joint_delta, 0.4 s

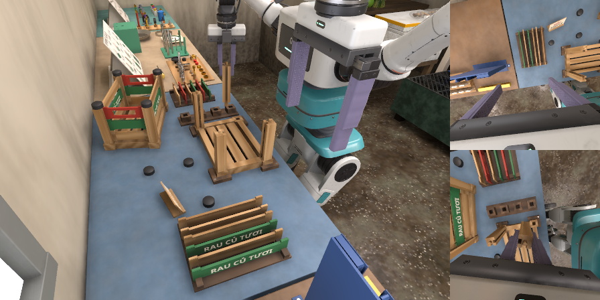R joints 132 46 -107 127 -59 85 3, 319 -169 239, 0 0 -100, -95 31 -1, 31. L joints -3 136 14 80 135 -104 3, 371 450 416, 0 0 -100, 0 -100 0, 128. Torso joints 341. Base. Camera 632 771 667, -24 -73 -64, -95 31 -1

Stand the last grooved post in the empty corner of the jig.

R447475521595458445433469 L500500500499500500500500 B500500500
